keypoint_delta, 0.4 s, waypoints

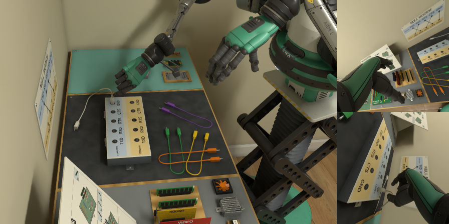R -124 710 996, -69 71 14, -24 -5 -97, 14, tips 14 27 124, 15 70 125, 7 43 70, -10 41 62, -22 40 56. L 176 413 678, 0 100 0, 93 0 37, 96, tips 15 12 123, 21 -106 124, 4 -106 125, -13 -107 122, -28 -104 102. Base. Camera 1629, 4 63 78, 100 -7 0

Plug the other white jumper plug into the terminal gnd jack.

R443439504567551470541533474t500500500i500498500m500500504r500500501l501499503 L500501499500500501500500501 B500501500
